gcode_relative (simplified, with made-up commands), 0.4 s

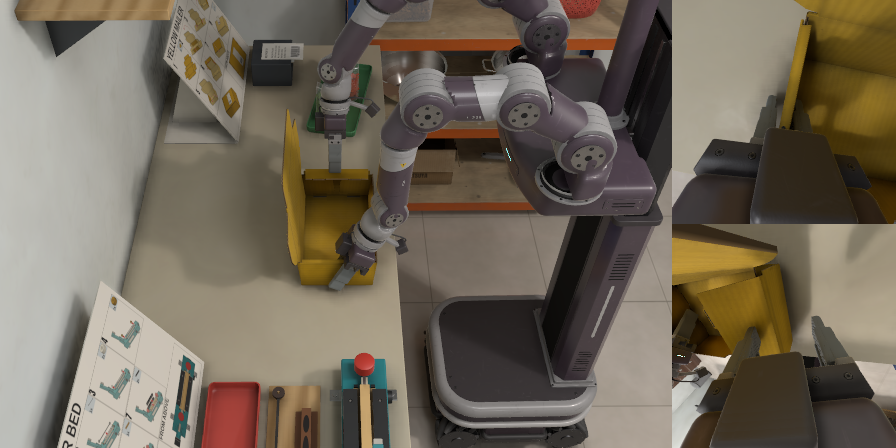R 504 -100 92, 1 31 -95, -2 -95 -31, 73. L 507 201 23, 47 9 -88, 1 -99 -10, 22. Base. Camera 532 1272 1344, -2 -68 -73, -100 2 0

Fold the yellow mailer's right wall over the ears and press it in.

T1 G91 G1 X0.3 Y22.4 Z-12.7 A5.7 B-3.5 C-0.2 S58.2
T2 G91 G1 X0.0 Y0.0 Z0.0 A0.0 B0.0 C0.0 S21.7
